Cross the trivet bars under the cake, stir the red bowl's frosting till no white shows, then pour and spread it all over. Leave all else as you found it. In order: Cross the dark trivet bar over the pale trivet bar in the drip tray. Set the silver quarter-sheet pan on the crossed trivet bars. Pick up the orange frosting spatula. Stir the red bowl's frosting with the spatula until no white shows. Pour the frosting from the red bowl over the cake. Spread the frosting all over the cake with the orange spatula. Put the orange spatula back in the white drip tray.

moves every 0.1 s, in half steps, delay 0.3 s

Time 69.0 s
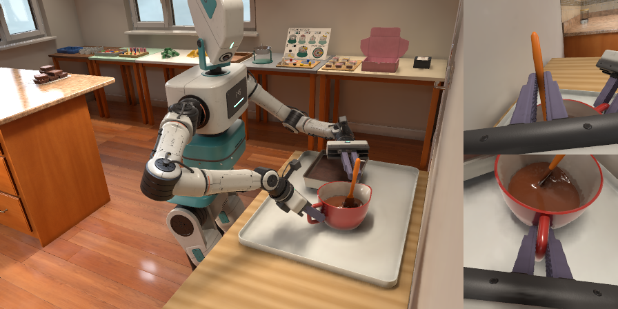C525 R556675494565571526536500407014e448604444 L576640496488509401401500512012e556647631

L481498414
L522500421
L555500442
L574500485
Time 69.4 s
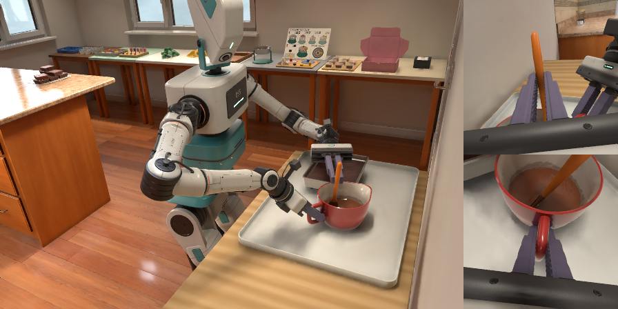C525 R556675494565571526536500407014e448604444 L565640484487509401401500513012e555646622

L575500527
L554500567
L522498587
L479500581
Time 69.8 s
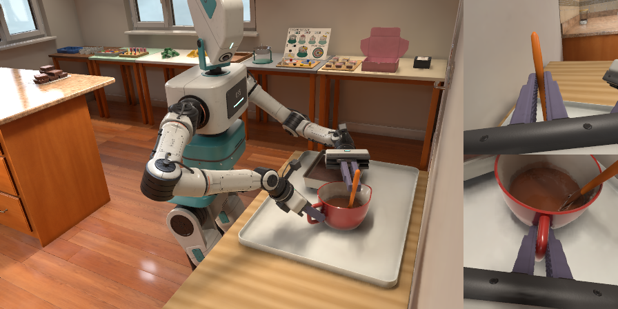C525 R556675494565571526536500407014e448604444 L579640479487509401401499513012e555643613

L445500558
L426500515
L426500475e496504498
L448500436e498498451
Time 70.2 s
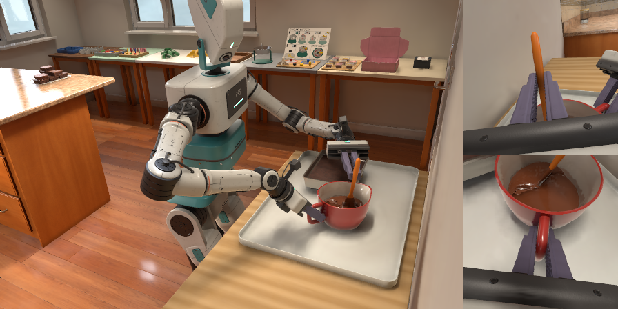C525 R556675494565571526536500407014e448604444 L576640496488509401401500512012e556647631

L481498414e496490418
L522500418e493486413
L555500442e493482425
L574500485e499486460
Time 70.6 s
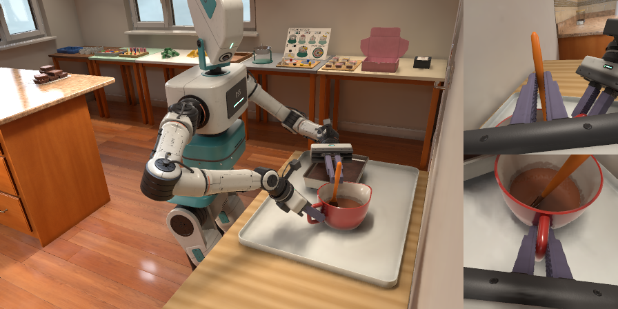C525 R556675494565571526536500407014e448604444 L565640484487509401401500513012e555646622

L577498528e507492500
L554500567e511506545
L520500588e509516578
L478500582e501520588
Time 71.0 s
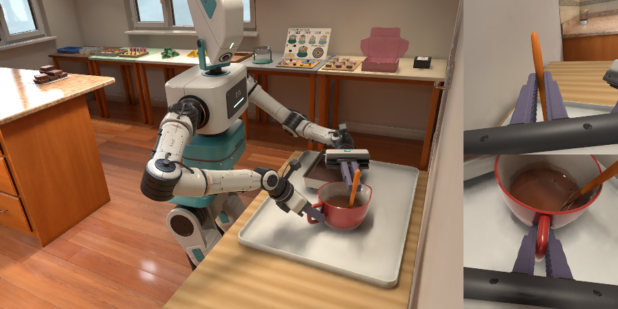C525 R556675494565571526536500407014e448604444 L579640479487509401401499513012e554643613

L445500558e495518575
L426500515e495510539
L426500472e498502497
L450498435e498496451
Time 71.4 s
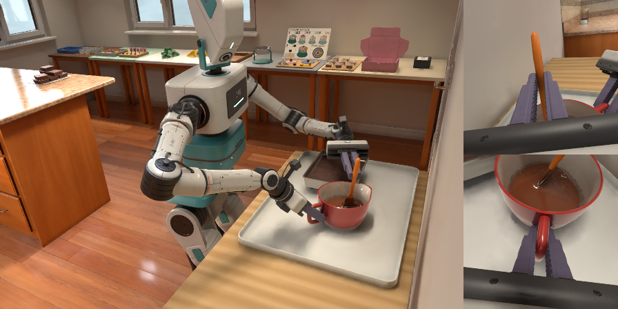C525 R556675494565571526536500407014e448604444 L576640496488510401401500512012e555647631

L480498415e497490420
L521500419502500499500e494486415
L555500442
L574500485
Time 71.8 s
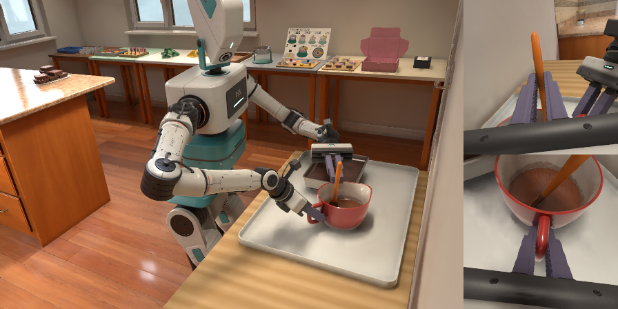C525 R556675494565571526536500407014e448604444 L565640484487509401401500513012e555646622

L575500527
L550500565
L515500584
L476500572
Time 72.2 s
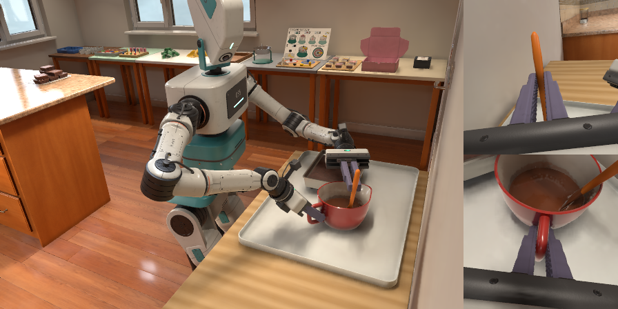C525 R556675494565571526536500407014e448604444 L579640479487510401401500513012e554643613

L453500548
L465500523
L487500506
hold
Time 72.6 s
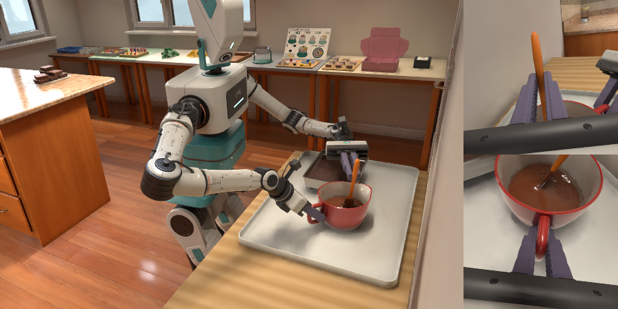C525 R556675494565571526536500407014e448604444 L576640494488510401401500512012e555647629

hold
hold
hold
hold
